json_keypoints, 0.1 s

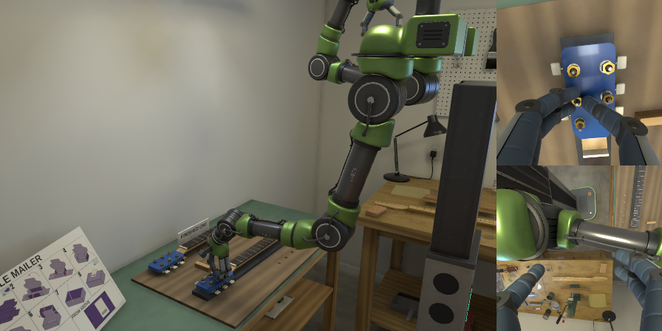R 222 -274 1747, -17 4 -98, 99 0 -17, 90, tips 0 -54 146, 12 53 147, -12 53 147. L 577 225 927, 0 0 -100, 97 -23 0, 4, tips 0 11 145, 12 -8 146, -12 -11 147. Base. Camera -177 1191 1672, 53 -81 -27, -84 -55 1
{"right": {"points": [242.7, -279.1, 1865.2, 168.0, -274.1, 1756.6, 276.3, -273.8, 1737.7], "thumb": [0.0, -54.0, 145.8], "index": [11.5, 53.0, 146.8], "middle": [-11.5, 53.0, 146.8]}, "left": {"points": [576.8, 224.9, 1047.1, 588.9, 222.3, 927.1, 565.6, 227.8, 927.0], "thumb": [0.0, 11.2, 145.0], "index": [11.5, -8.2, 145.6], "middle": [-11.5, -11.4, 146.7]}, "base": [0.0, 0.0, 0.000]}

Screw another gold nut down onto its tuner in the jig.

{"right": {"points": [242.8, -279.1, 1865.2, 167.9, -274.1, 1756.6, 276.4, -273.8, 1737.7], "thumb": [0.0, -54.3, 145.8], "index": [11.5, 52.6, 146.8], "middle": [-11.5, 52.6, 146.8]}, "left": {"points": [575.7, 224.3, 1046.3, 583.5, 217.7, 926.4, 568.6, 231.0, 926.3], "thumb": [0.0, 8.1, 143.6], "index": [11.5, -7.1, 145.1], "middle": [-11.5, -6.7, 145.1]}, "base": [-0.1, -0.1, 0.000]}
